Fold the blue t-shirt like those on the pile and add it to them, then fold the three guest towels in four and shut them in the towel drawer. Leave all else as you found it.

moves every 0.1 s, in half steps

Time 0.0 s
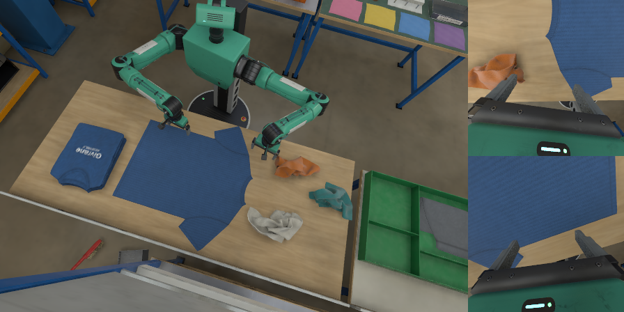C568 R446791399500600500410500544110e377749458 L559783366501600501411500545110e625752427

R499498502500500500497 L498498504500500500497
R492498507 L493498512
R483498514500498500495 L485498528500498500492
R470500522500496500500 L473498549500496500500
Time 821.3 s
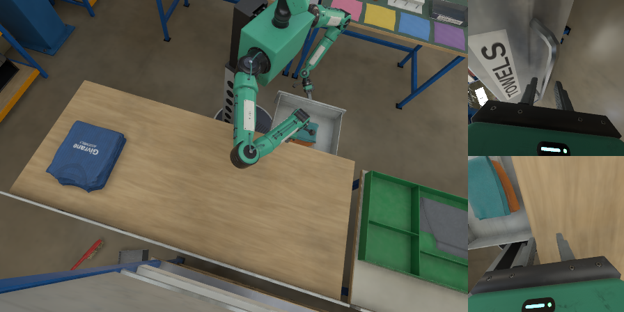C568 R597798398500600500475500403040e529726339 L663862505532558425517574565033e681756591

L500502496
hold
hold
L498498499500500500466
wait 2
L499500502
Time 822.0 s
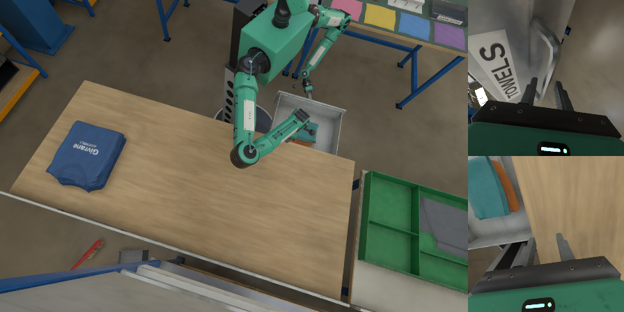C568 R597798398500600500475500403040e529726339 L663863505532558425517574565033e681757590

hold
hold
hold
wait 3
L498502499
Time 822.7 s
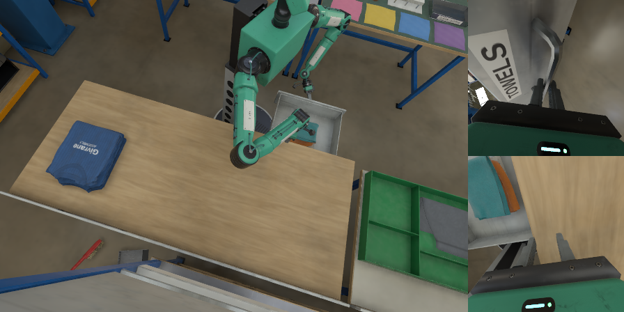C568 R597798398500600500475500403040e529726339 L663862504532558425517575564011e681757590

L496502491
L492502477
L488502464
L485502453
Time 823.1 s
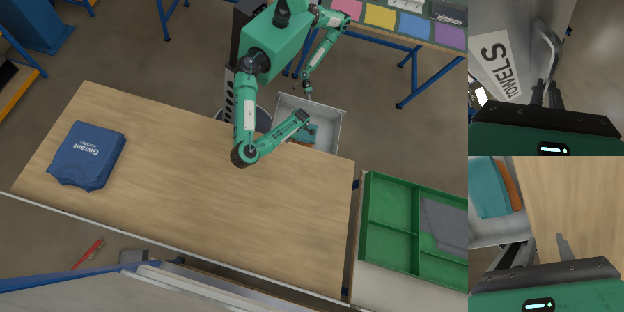C568 R597798398500600500475500403040e529726339 L663862502532558425517574565011e682759589

L485502448
L483502448
L483502448
L483502448
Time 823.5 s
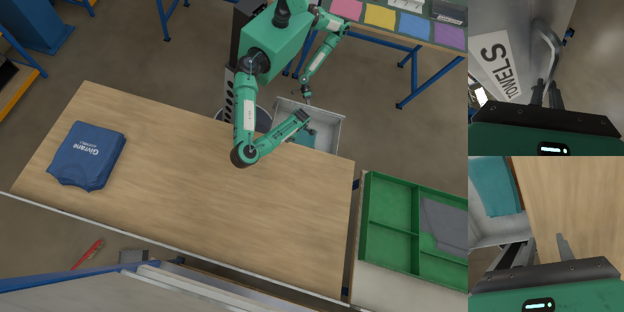C568 R597798398500600500475500403040e529726339 L660862490533558425517574565011e682764582

L483502448
L483502448
L483502448
L485502448
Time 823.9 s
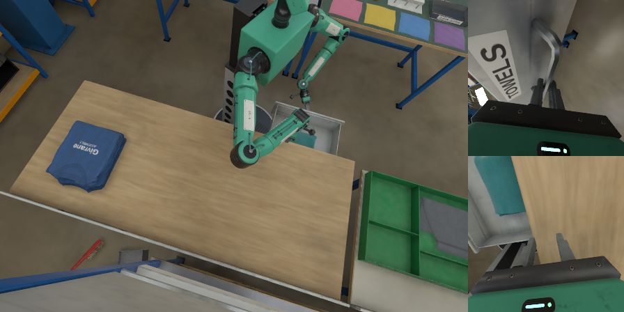C568 R597798398500600500475500403040e529726339 L657862481533558425517574565011e683769576

L483502448
L483502448
L483502448
L485502448
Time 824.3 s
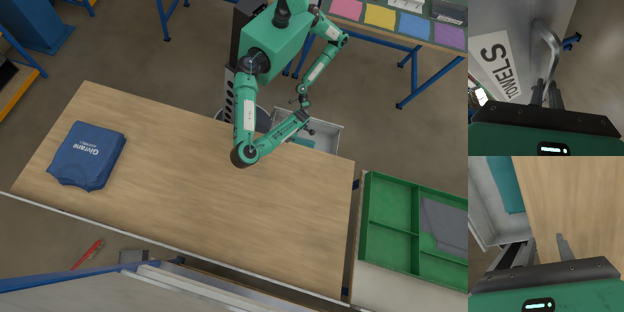C568 R597798398500600500475500403040e529726339 L654862470533558425517574565011e683774568

L485502448
L485502448
L483502448
L483500448
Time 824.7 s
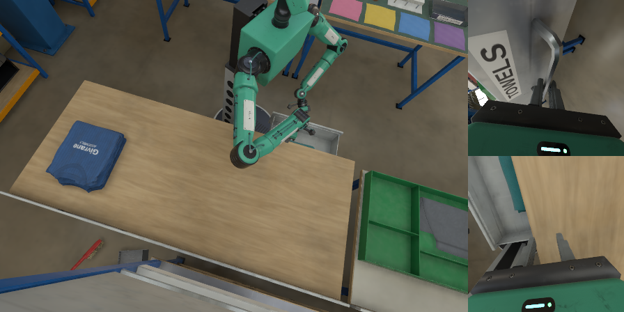C568 R597798398500600500475500403040e529726339 L651862459533558425517574565011e682778560

L485500448
L485500448
L485500448
L483500448
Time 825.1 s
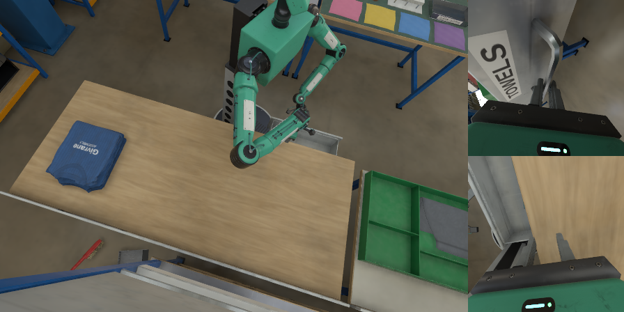C568 R597798398500600500475500403040e529726339 L649862449533558426517574565011e681782552

L483500448
L483500448
L484500450
L484500450
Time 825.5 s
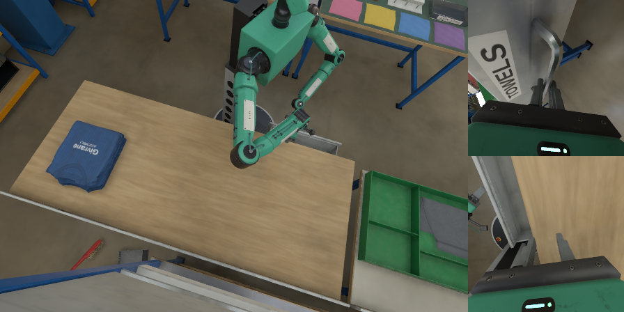C568 R597798398500600500475500403040e529726339 L646862438533558426517574565011e679786543

L483500448
L483500448
L483500448
L485500451
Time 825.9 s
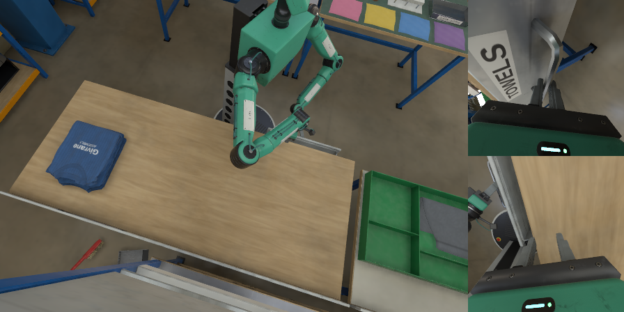C568 R597798398500600500475500403040e529726339 L643862428533558425517574565011e676789534

L486500454
L487500461
L489500469
L491500479
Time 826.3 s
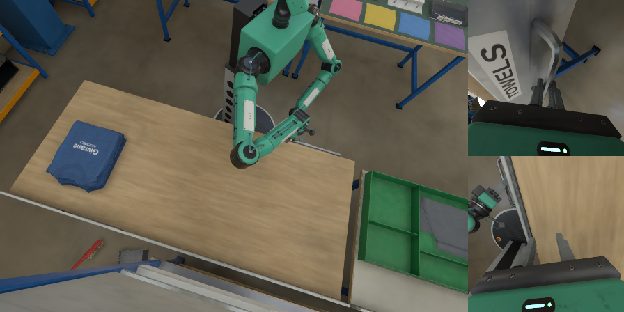C568 R597798398500600500475500403040e529726339 L641863420533558425517574565011e674790528

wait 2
L496500498
hold
L496500495
L496500491
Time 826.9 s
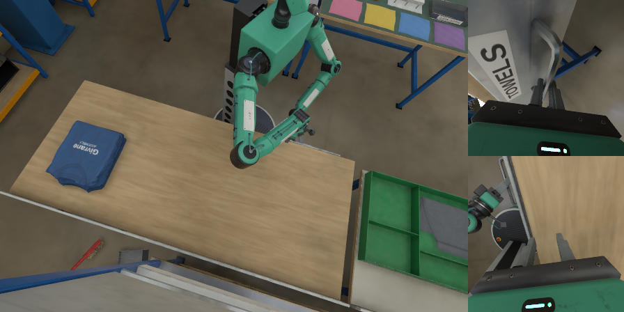C568 R597798398500600500475500403040e529726339 L641863419533558425517574565011e673791527

L493500487
L494500485
L494500485
L494500485
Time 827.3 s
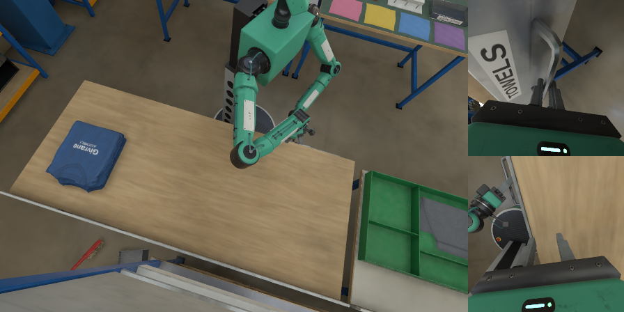C568 R597798398500600500475500403040e529726339 L640863416533558425517574565011e672791525

L493500487
L495500488499500502500
L494500490
L496500491
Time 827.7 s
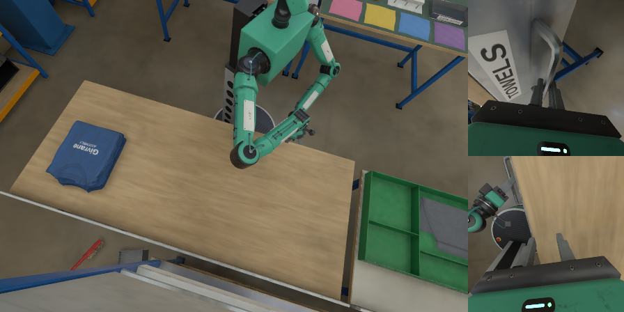C568 R597798398500600500475500403040e529726339 L639863414533558425517574565011e672791523

L495500493
L497500494
L496500495
L497500494
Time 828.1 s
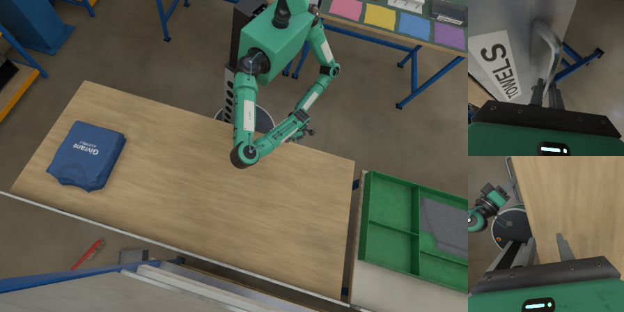C568 R597798398500600500475500403040e529726339 L639863413533558425517574565011e671792522

L496500491
L495500488
L499500502
hold
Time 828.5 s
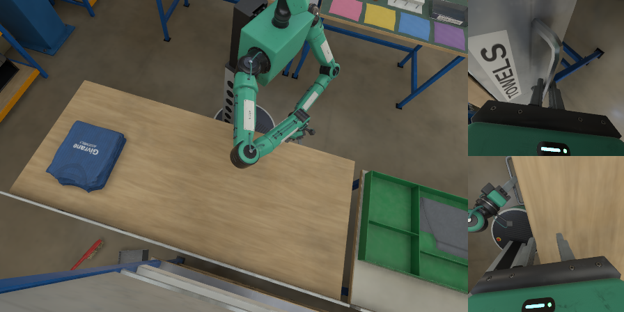C568 R597798398500600500475500403040e529726339 L639863413533558425517574565011e671792522

hold
hold
hold
hold
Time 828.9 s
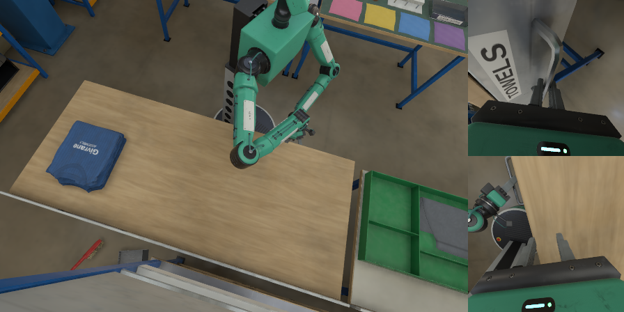C568 R597798398500600500475500403040e529726339 L639863413533558425517574565011e671792522

L498500499499500502521
hold
hold
hold
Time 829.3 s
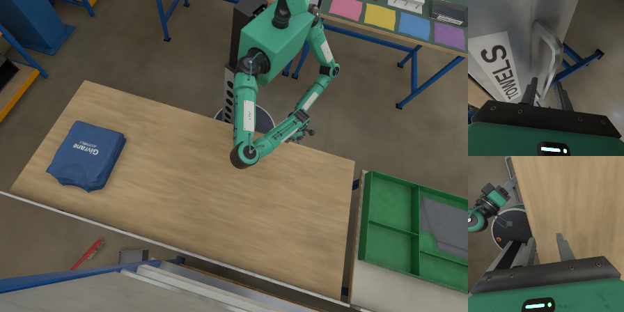C568 R597798398500600500475500403040e529726339 L639863412532558425517575565032e671792522

L498494508
L492488519
L487480529500500500503
L483472536
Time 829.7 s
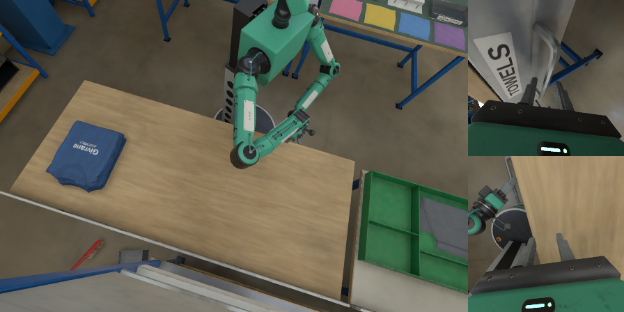C568 R597798398500600500475500403040e529726339 L637861416532558425516574565035e672792525

L483464543500502500504
L486458547
L490452547500500500505
L491448545e521482529
